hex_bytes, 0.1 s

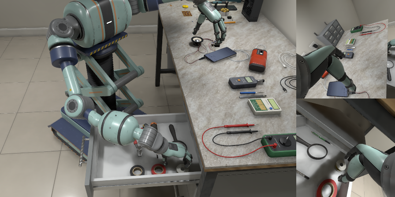R 126 896 639, 8 100 1, 99 -8 12, 64, tips 15 8 125, 21 86 126, 4 86 125, -12 87 121. L 253 517 993, 0 100 0, -77 0 64, 96, tips 15 12 123, 21 -106 124, 4 -106 125, -13 -107 122. Camera 975, 1 66 75, 100 -2 0

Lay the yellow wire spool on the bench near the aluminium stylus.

80281383980080080055E800800800800800800800800800800800800800800800800800800000800800800800800800800800800800800800
